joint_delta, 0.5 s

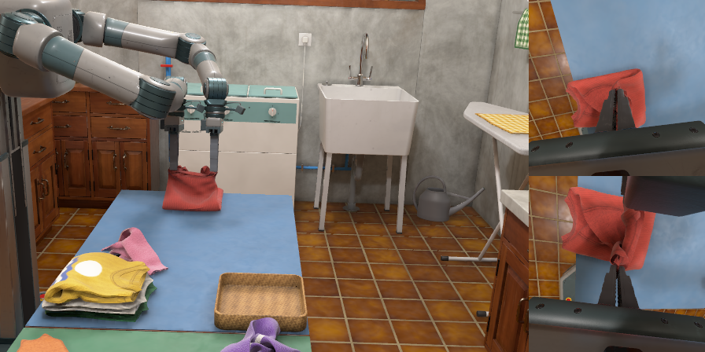R joints 70 17 -93 110 -111 98 -86, 479 -44 901, 0 -17 -98, 0 -98 17, 5. L joints 81 12 -103 85 -95 65 74, 611 -50 902, 0 -17 -99, 0 -99 17, 4. Torso joints 811. Base. Camera 760 -1971 1476, 1 95 -30, 100 0 3

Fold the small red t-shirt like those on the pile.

R497427470422498527507502 L468558512519493443456502 B500500500
